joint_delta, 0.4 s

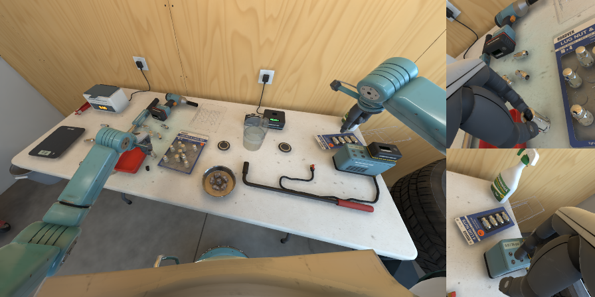R joints 56 64 -41 109 39 -109 89, 479 -461 280, 0 0 -100, 41 -91 0, 17, tips 15 24 125, 15 69 126, 6 43 74. L joints 30 29 -20 92 19 -70 26, 566 300 103, 1 0 -100, -99 -10 -1, 5, tips 15 -33 124, 16 -61 125, 7 -45 63. Torso joints 328. Base. Head -4 52. Camera 136 -5 636, 61 -4 -79, -7 -100 0

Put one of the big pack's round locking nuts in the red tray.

R500501500500500500500500t500500500i500500500m499500500 L557567516314695638256495t502484495i502516494m500500501
